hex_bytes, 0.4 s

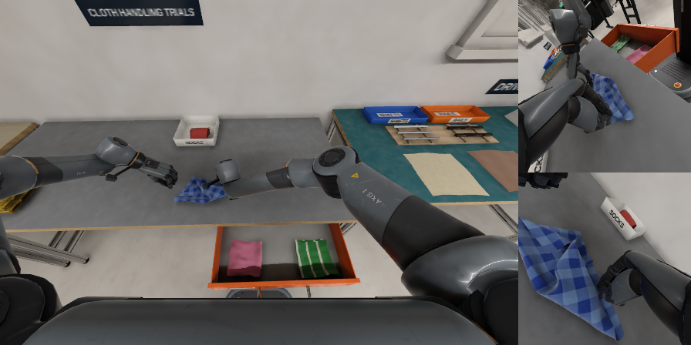R -163 658 450, 1 100 -2, -43 2 90, 0, tips 16 43 123, 24 53 124, 6 51 125, -13 51 121. L -377 601 404, 0 100 2, -100 0 0, 0, tips 16 -42 123, 24 -52 125, 6 -51 125, -13 -51 121. Base. Head 0 52. Camera 1484, 0 79 62, 100 0 0

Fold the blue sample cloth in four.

806800833800800800FFF800800800800800800800800800800800800800800800800800800FFF8027F27FD800800800800800800800800800800800800800800
